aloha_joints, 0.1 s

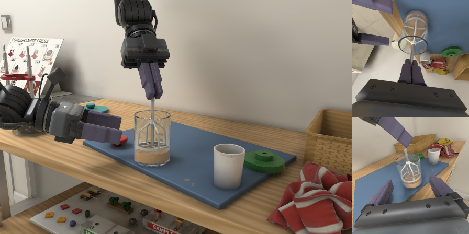R joints -25 2 -24 69 -27 23 153, 231 70 88, 60 76 -24, 78 -62 0, 94. L joints -34 26 -28 118 7 -37 8, 286 131 169, 57 -27 -78, 42 91 0, 7. Torso joints 727. Base. Camera 724 -308 275, -63 74 -25, 75 66 3
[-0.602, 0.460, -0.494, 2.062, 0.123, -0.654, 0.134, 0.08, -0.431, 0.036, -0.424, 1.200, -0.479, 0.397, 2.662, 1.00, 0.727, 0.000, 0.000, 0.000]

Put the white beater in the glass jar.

[-0.585, 0.447, -0.500, 2.002, 0.119, -0.614, 0.135, 0.00, -0.430, 0.036, -0.425, 1.199, -0.480, 0.398, 2.662, 1.00, 0.728, 0.000, 0.000, 0.000]
